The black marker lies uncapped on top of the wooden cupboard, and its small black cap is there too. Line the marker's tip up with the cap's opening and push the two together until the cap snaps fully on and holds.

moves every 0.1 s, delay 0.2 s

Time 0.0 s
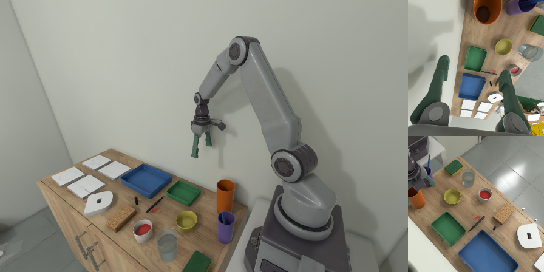C525 R498590408500600501447501415100

hold
R495504499499498500500
R486510498498494501500
R479515497497490502500
R476519497496486503460
R475523497496484504460
R474525497496483505460
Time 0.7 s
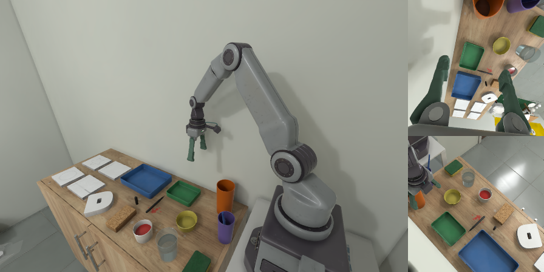C525 R491595407498600497457497410097

R473526497496483506463
R472528497496484506500
R471530497497484506500
R470531496498484507500
R470531496498484508500
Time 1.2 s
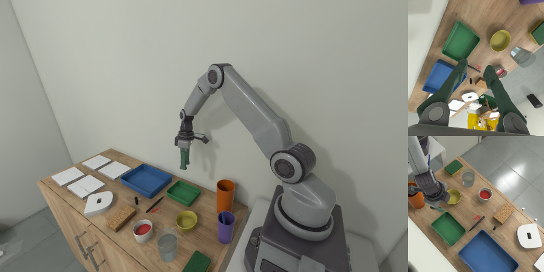C525 R477609405492599488487487402034

R471531497499484508500
R471531497500484508500
R471531497501484509500
R471531496501485510500
R472530496501485510500
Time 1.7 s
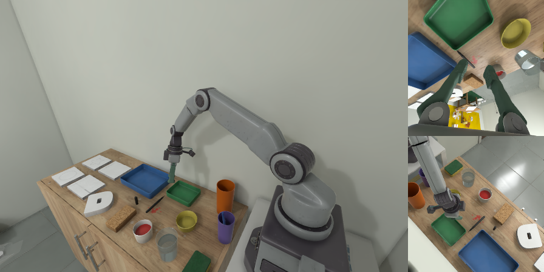C525 R461626404483597482519485403034

R474528496502485510500
R475527496503486511500
R476526496504486511500
R477525495504486511500
R480523494504488510500
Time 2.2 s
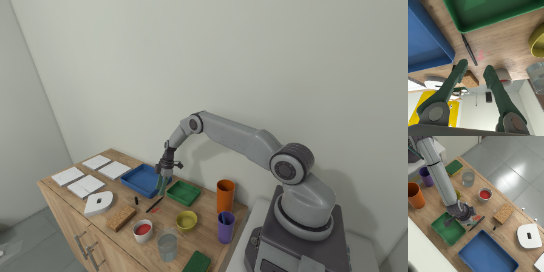C525 R447642401472593479547494412034

R483521494503491507500
R488514496502495504500
R495506498
R499501500501500501500
hold
